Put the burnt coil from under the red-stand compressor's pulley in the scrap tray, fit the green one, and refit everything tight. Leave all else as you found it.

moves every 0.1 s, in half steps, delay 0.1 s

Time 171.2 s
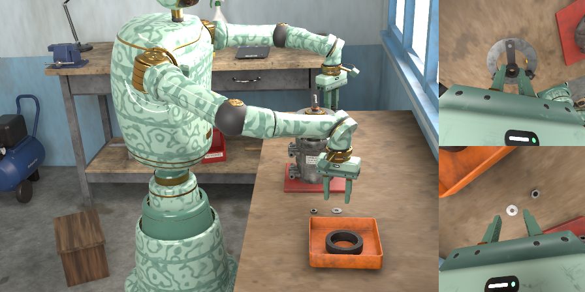C523 R573687582499600500410499543046e504617573 L588658694500600499417500444025e555605759

L480398451500540500500
L480396451500542500500
L480396451500542500500
L479400449500540500500
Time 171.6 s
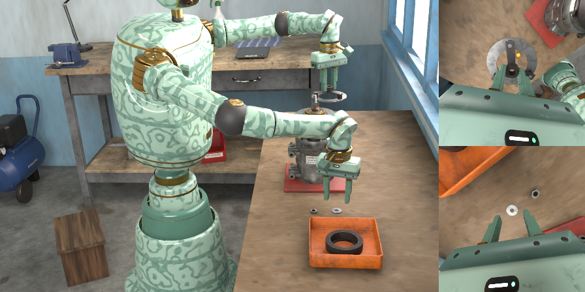C523 R573687582499600500410499543046e504617573 L584636684500600500404500472025e557593750

L477406443500540500500
L471420430498540499500
L467438417499540497500
L463460405501538498500
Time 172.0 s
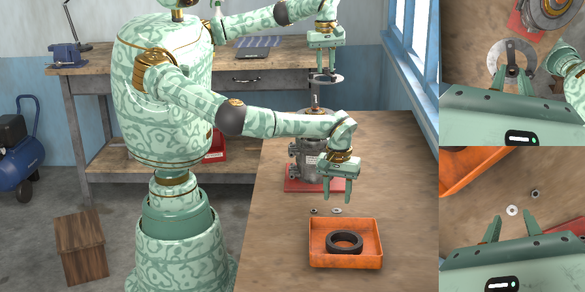C523 R573687582499600500410500543046e504617573 L578619669500600500400500502025e555582735

L461480399500538500500
L460496396498540499500e480514403
L461504399498540499500
L463506407498536499500
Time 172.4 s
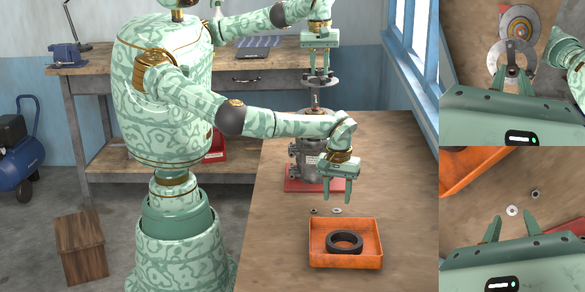C523 R573687582499600500410499543046e504618573 L570617646500600500405500532025e550583713

L469506422498530499500
L480504454500518500500
hold
hold
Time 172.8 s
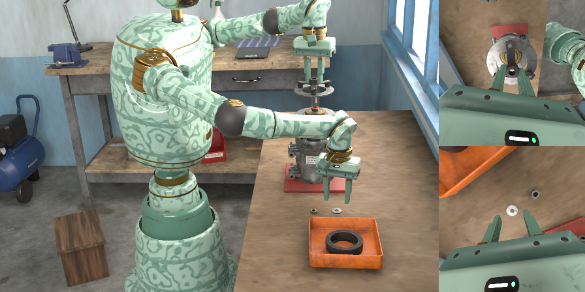C523 R573687582499600500410500543046e504617573 L565618635499600500411499546025e544584701

hold
hold
hold
hold
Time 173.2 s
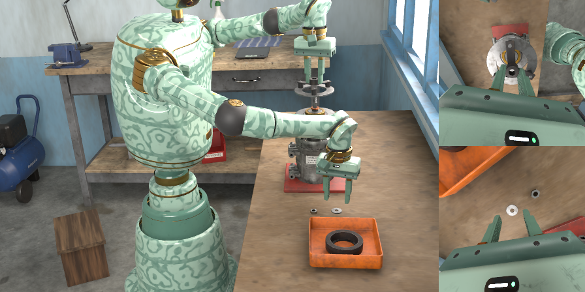C523 R573687582499600500410499543046e504617573 L565619635499600500411499545025e545584702

hold
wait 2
R499528502501500498500 L499522502499500497500
R498554503 L501548503499498497500
R498546503 L502552501500492500500
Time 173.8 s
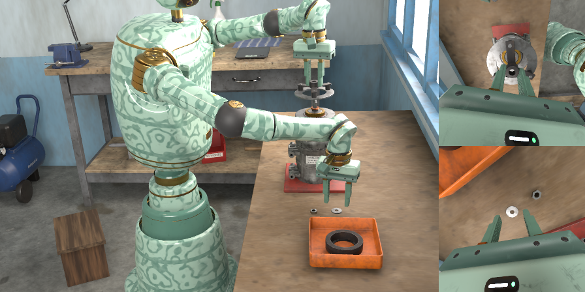C523 R573693582500600500410500543046e504621575 L565624635501600500411501545025e546588703

R500522500501500498471 L501542503500484500500
R498506499 L496528502500474500500
L497518501500462500500
L498508499500434500500
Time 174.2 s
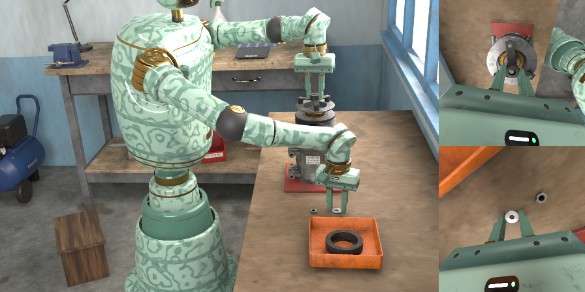C523 R573696582501600500410500543027e504622575 L565632636501600500404501526025e547591704

L497502501500406500500
L497500501499394502500
L497500501499390502500
L497506501500390500500
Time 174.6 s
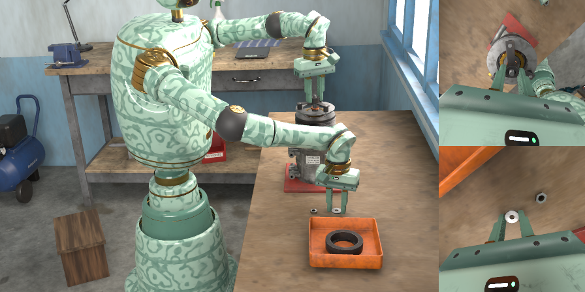C523 R573696582500600501410500543027e504622575 L565633636500600500412500452025e547586705

L498514499500398500500
L498516499500436500500
L498514499
hold
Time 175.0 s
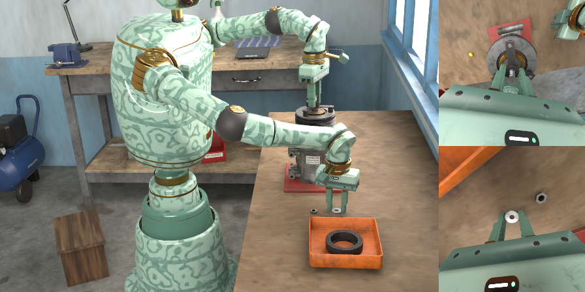C523 R573696582501600500410500543027e504622575 L565637635500600501446501416025e547584705

L499502502
hold
L499502502500500500500
hold
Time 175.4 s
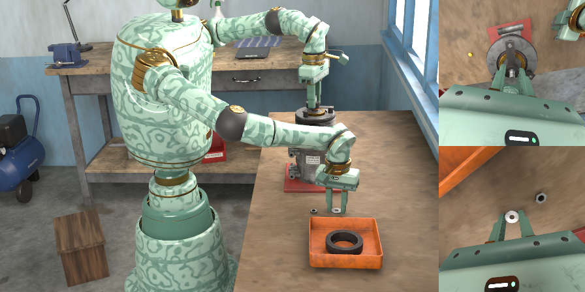C523 R573696582501600501410500543027e504622575 L565637635500600500446500416025e547584706

hold
L500500500
L500500500500500500519
hold
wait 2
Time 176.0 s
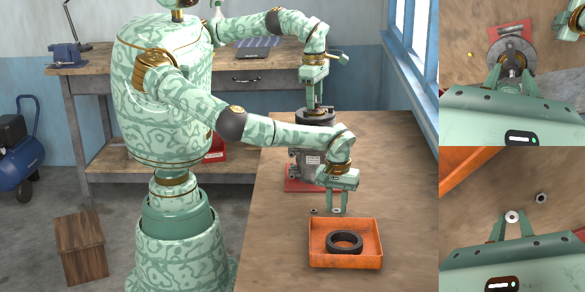C523 R573696582500600501410500543027e504622575 L565637635500600500446500416044e547584706

R500496500 L497492501
R500474500 L497452501
R499442502500498500500 L500414504500500500494
R497414505500486500500 L501418526
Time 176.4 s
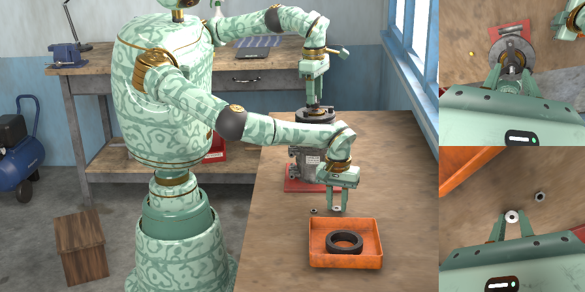C523 R573690582501600500409500542027e503620573 L565627636500600500446500416040e545579705

R495400513500476500500 L504446553
R497396521499472502500e497446485 L510478582
R497396526499472502500e503444490 L515498603
R497396526499472502500 L515514610
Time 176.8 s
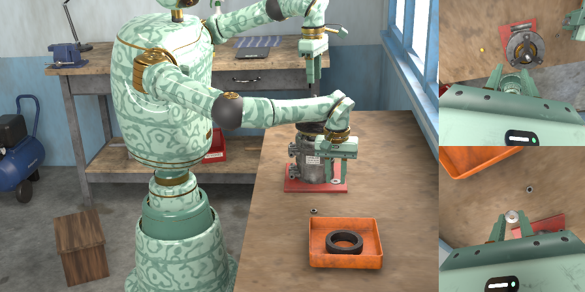C523 R573669586501600500403501524027e502609569 L568621652501600500446500416038e551574722

R494396527502472501500 L513526606
R496396528502472501500 L511548597
R496396528500472500500 L509570584e516550581
R496396530500470500500 L508588567e512562567
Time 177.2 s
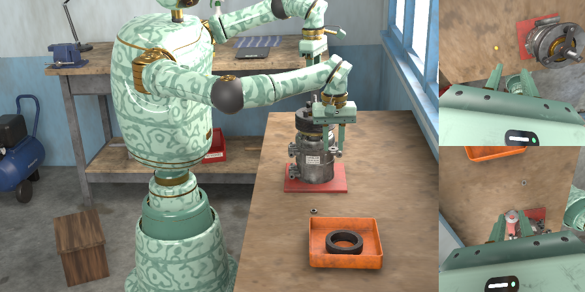C523 R572646592501600500400501503027e503598569 L571631673501600500446500416038e555581744

R493400535499470502500 L506598550502500501500e509568549
R492412551499472502500 L505604540e506570534
R489426567502472501500 L503606534e502570533
R488450585502472501500 L503606534e498570527
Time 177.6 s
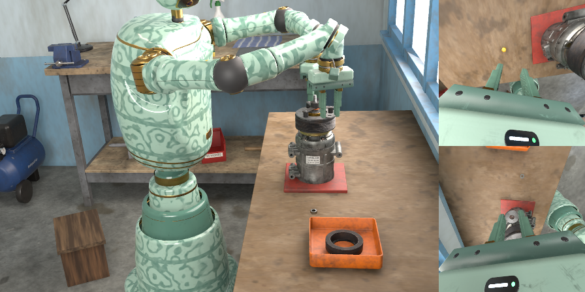C523 R570627603500600500402500481027e506587574 L572653682500600500446500416038e557596753

R486474596500472500500 L504604533
R485492602500472500500 L503604527
R483502601502474501500 L503606523
R487506587502478501500 L501598514
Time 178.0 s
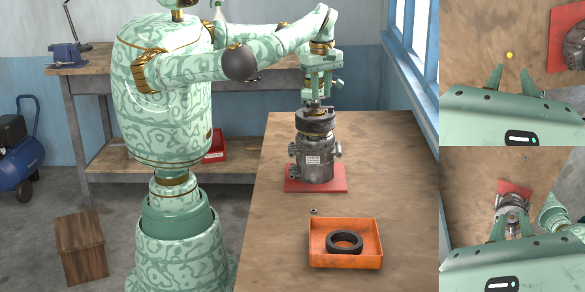C523 R568624625500600500408500461027e512584582 L573677688500600500446500416038e555611757

R489506567500482500500 L500584507
R492502537500490500500 L499548502
L500514500
hold
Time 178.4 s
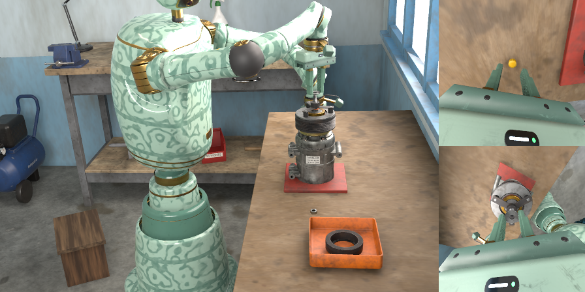C523 R566625635500600500412500453027e514584587 L573688689500600500446500416038e554618757

L498498499
R500500500
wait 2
R500502500
hold
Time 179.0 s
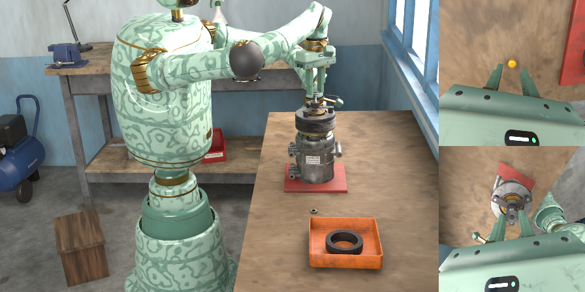C523 R567625634500600500412500453027e514584587 L573688689500600500446500416038e554618757

hold
R497498501
hold
hold
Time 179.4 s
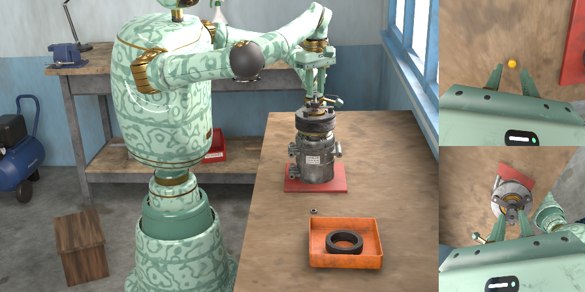C523 R567625635500600500412500453027e514584587 L573688689500600500446500416038e554618757

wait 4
R500500500501498498500
R501502498501492498500
R499508497502460501500
R500512500502430501500
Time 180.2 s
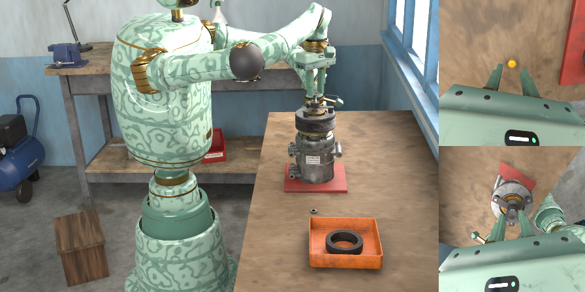C523 R567626634500600501419500442027e515586586 L573688689500600500446500416038e554618757

R499520502500436500500
R500530500498448499500
R502524501500430500500
R500514500502406501500
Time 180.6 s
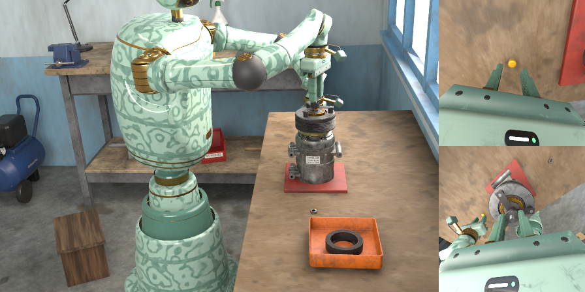C523 R567631634499600500458500409027e516594587 L573688689500600500446500416038e554618757

R500508500503394499500
R500506500501398498500e502528504
R500504500500436500500
R501504498500478500500
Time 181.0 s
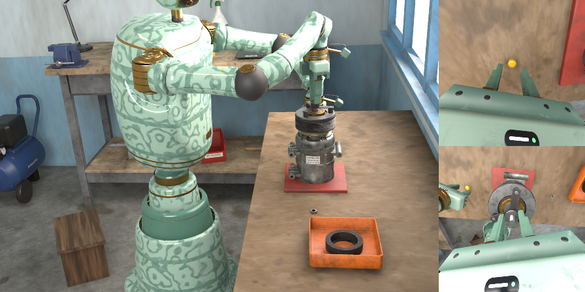C523 R567632635500600500523500403027e517600588 L573688689500600500446500416038e554618757

hold
hold
R501502498
R501500498500502500518
hold
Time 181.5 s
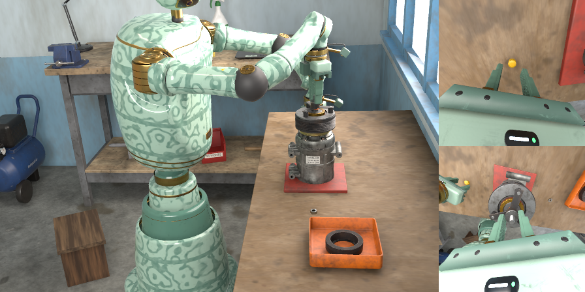C523 R567632635500600501525501403028e517600588 L573688689500600500446500416038e554618757

hold
hold
R497494501
R499472502
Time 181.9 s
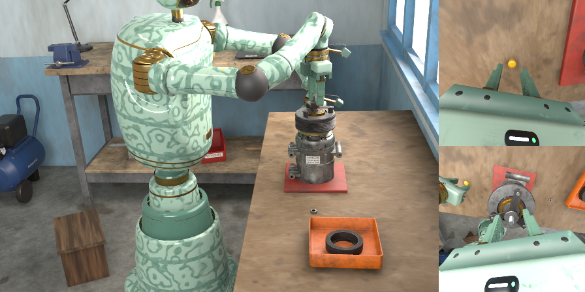C523 R567632634500600501525501403045e517600588 L573688689500600500446500416038e554618757

R499450497500500500484e498444499
R494446478497504501500
R489454455498508499500
R486476425500510500500
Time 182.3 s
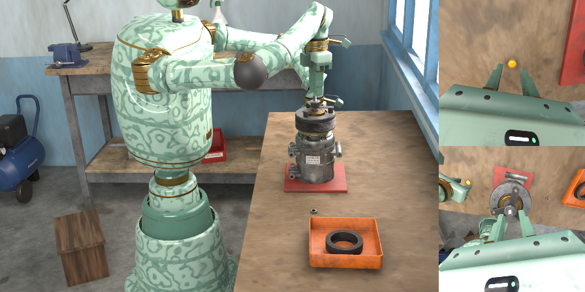C523 R566622631500600500523500403029e514589585 L573688689500600500446500416038e554618757

R481498401502512501500
R478514393500512500500e448502431
R479524396500512500500
R482544407499512502500
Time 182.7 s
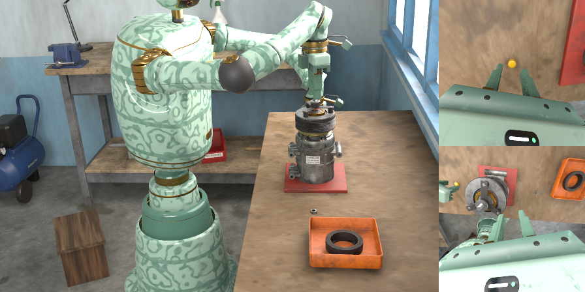C523 R562622610500600500514500401029e503591570 L573688689500600500446500416038e554618757

R484566419499514502500
R489584436500514500500
R490596453500512500500
R493602464500512500500
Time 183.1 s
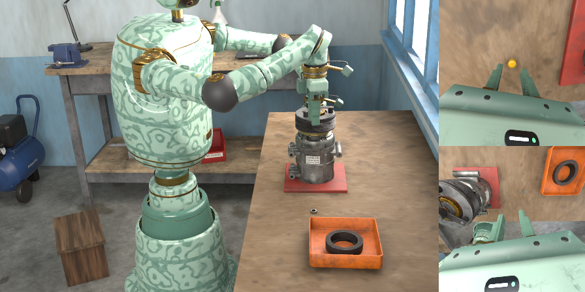C523 R559638594500600501504501400029e495603563 L573688689500600500446500416038e554618757

R495604469498512499500
R495604469498512499500e476570498
R494604471500512500500e477568500
R493604475500514500500e479562504
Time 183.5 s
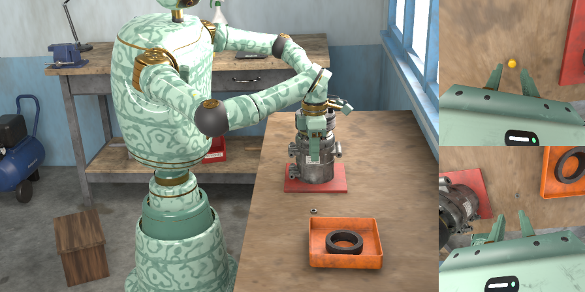C523 R558662586499600500495500400029e490618562 L573688689500600500446500416038e554618757

R496604479500514500500e482556508
R497594489499510497500
R498578496499506497500
R500544500
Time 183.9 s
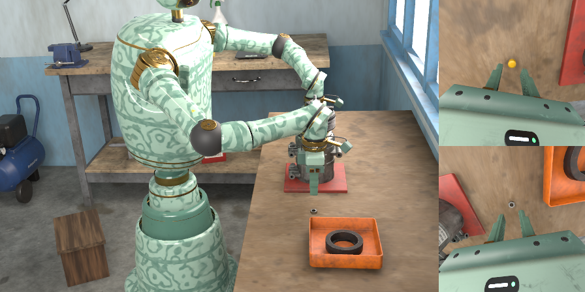C523 R557683582500600500486500401029e487629564 L573688689500600500446500416038e554618757

hold
hold
hold
hold
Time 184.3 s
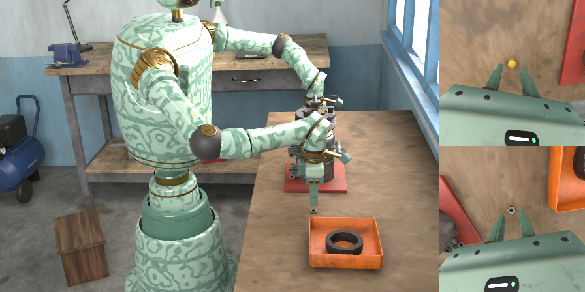C523 R557687582500600500486500401029e487630564 L573688689500600500446500416038e554618757

hold
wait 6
R499528502
R499552502
R499544502
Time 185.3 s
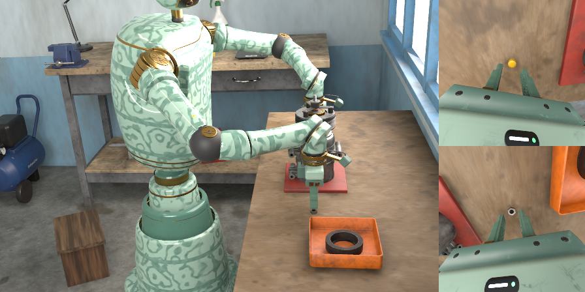C523 R557693583500600500486500401029e487633566 L573688689500600500446500416038e554618757

R499522502
hold
hold
hold
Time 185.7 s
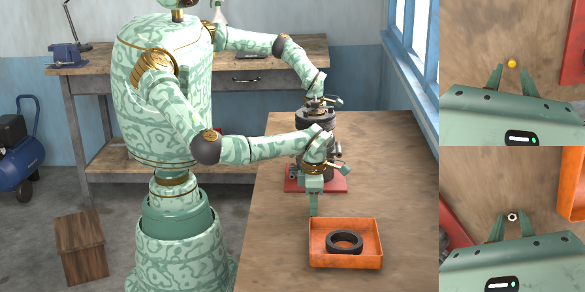C523 R557696583500600500486500401029e487634567 L573688689500600500446500416038e554618757

R498500499500502500478
hold
hold
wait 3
R500472500
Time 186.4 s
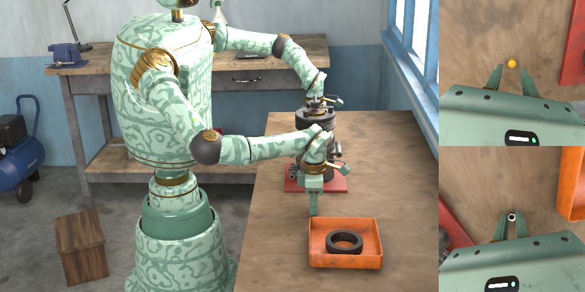C523 R557696583500600500485500401016e487634567 L573688689500600500446500416038e554618757

R502440501
R500416507500498500500
R500402512
R503396518499498502500
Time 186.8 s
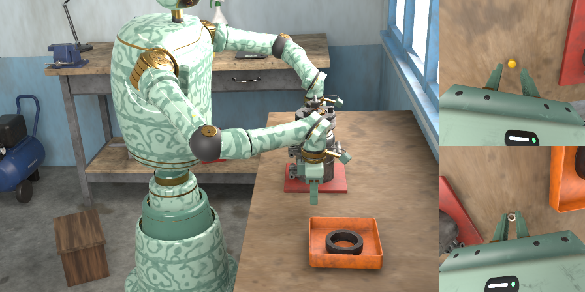C523 R557682584500600500486500401016e488626563 L573688689500600500446500416038e554618757

R502396524499498502500
R503396527500498500500
R504396525500498500500
R504396525
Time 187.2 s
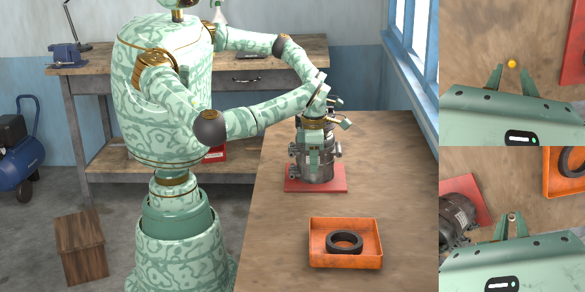C523 R558660589500600500487500401016e492614562 L573688689500600500446500416038e554618757

R503398527499498502500
R505398531499496502500
R506400538
R507412552502498501500
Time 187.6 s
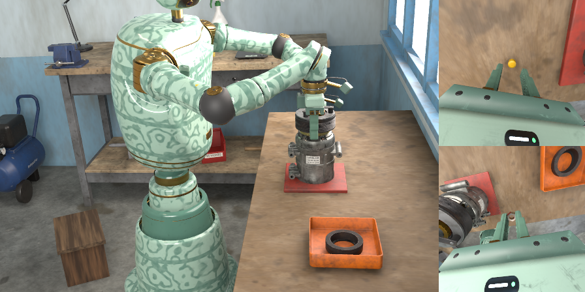C523 R559637595500600499489499401016e498599565 L573688689500600500446500416038e554618757

R509428568
R514452584500498500500
R515476599
R516494604501498498500
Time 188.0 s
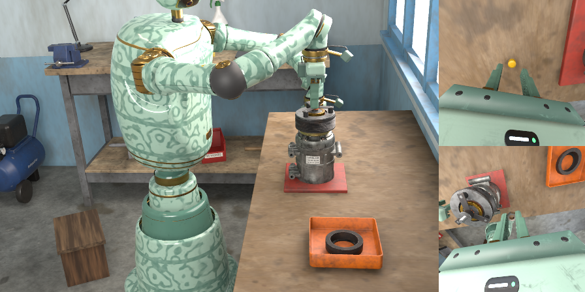C523 R562624611499600500490500400016e507589574 L573688689500600500446500416038e554618757

R516504601501498498500
R512506588
R509504568500498500500
R504502537
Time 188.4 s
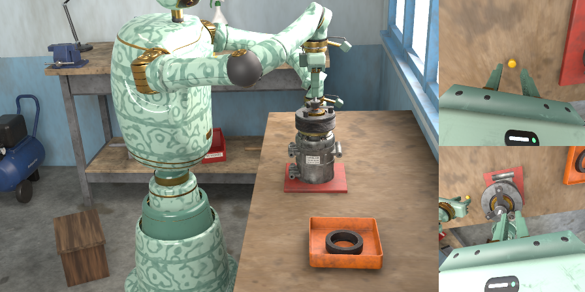C523 R566624632499600500491500400016e515588586 L573688689500600500446500416038e554618757

hold
hold
hold
hold
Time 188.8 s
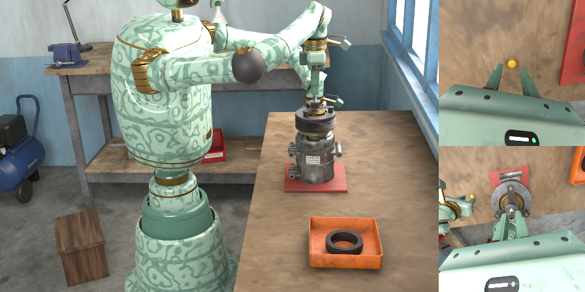C523 R566625634500600500492500400016e515588587 L573688689500600500446500416038e554618757

hold
hold
hold
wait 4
R499504502501466498500
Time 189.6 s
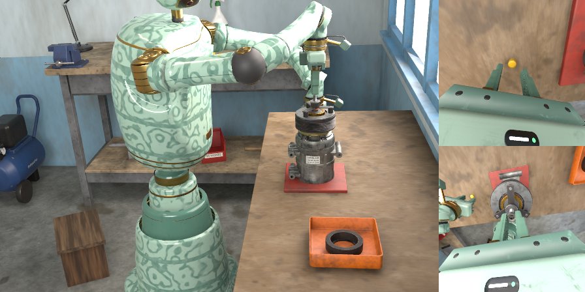C523 R566625635499600500492500400016e515588587 L573688689500600500446500416038e554618757

R499506502501428498500
R500506500503406499500
R500508500502402501500e502526501
R498518499500428500500e499514497
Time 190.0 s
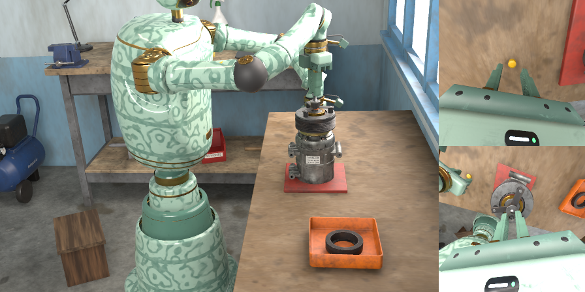C523 R566626635500600501553501415016e516595587 L573688689500600500446500416038e554618757

R498524499500458500500e499518497
R498516499500482500500
hold
hold
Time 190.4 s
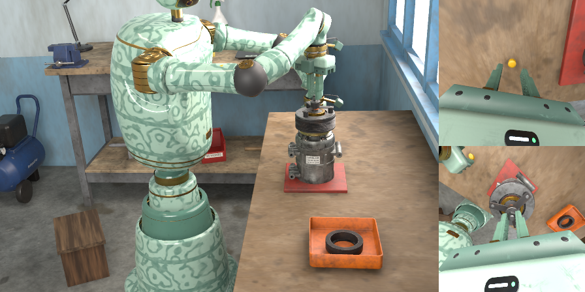C523 R566629634500600500568500427016e516597587 L573688689500600500446500416038e554618757

R499506502500546500500
R499506502500596500500
R498506499500616500500
R498506499499616502500
